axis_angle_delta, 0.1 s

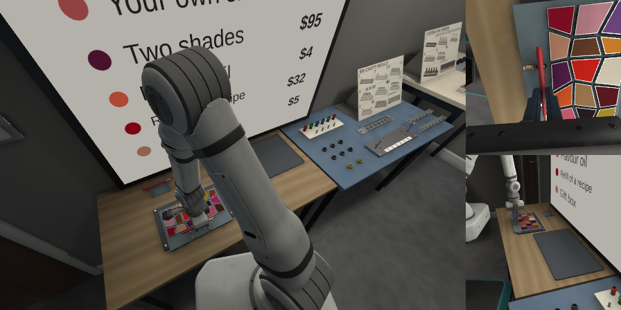R 327 208 41, 0 0 -100, 95 32 0, 8. Base. Camera 1 137 774, 66 -11 -74, -17 -99 0

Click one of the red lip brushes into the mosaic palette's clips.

position: 0.0 0.0 -0.5; gripper: 0.0
base: 0.0 0.0 0.0
